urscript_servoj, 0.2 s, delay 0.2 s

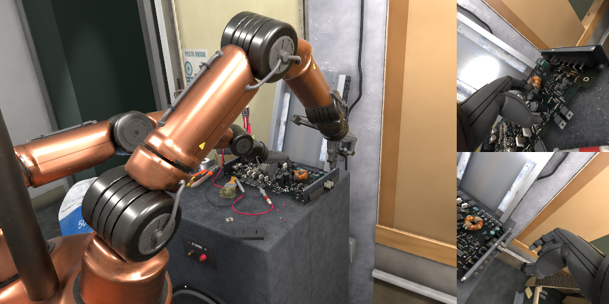R joints 20 35 -7 90 -35 10 34, 578 -419 124, 10 14 -99, 86 -51 1, 18, tips 12 18 104, 12 60 105, 6 36 62, -8 33 56. L joints -30 91 -1 36 -28 16 12, 638 -257 27, 16 -11 -98, -79 58 -19, 40, tips 12 -12 104, 19 -65 105, 5 -66 105, -8 -36 47. Torso joints 10. Camera -396 -509 579, 85 34 -39, 33 -94 -10
servoj([0.3546, 0.6116, -0.1251, 1.5677, -0.6041, 0.1668, 0.5985]) # right
rq_move(198) # right
set_thumb([0.012, 0.018, 0.104]) # right
set_index([0.012, 0.060, 0.105]) # right
set_middle([0.006, 0.036, 0.062]) # right
set_ring([-0.008, 0.033, 0.056]) # right
servoj([-0.5268, 1.5949, -0.0185, 0.6334, -0.4972, 0.2818, 0.2105]) # left
rq_move(128) # left
set_thumb([0.012, -0.012, 0.104]) # left
set_index([0.019, -0.065, 0.105]) # left
set_middle([0.005, -0.066, 0.105]) # left
set_ring([-0.008, -0.036, 0.047]) # left
set_torso([0.010])

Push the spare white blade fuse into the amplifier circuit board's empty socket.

servoj([0.4097, 0.5104, -0.0840, 1.6682, -0.6018, 0.1607, 0.5492]) # right
rq_move(199) # right
set_middle([0.005, 0.037, 0.062]) # right
set_ring([-0.008, 0.034, 0.055]) # right
servoj([-0.5273, 1.5995, -0.0222, 0.6306, -0.4972, 0.2772, 0.2148]) # left
rq_move(176) # left
set_thumb([0.016, -0.039, 0.097]) # left
set_index([0.017, -0.050, 0.102]) # left
set_middle([0.006, -0.051, 0.100]) # left
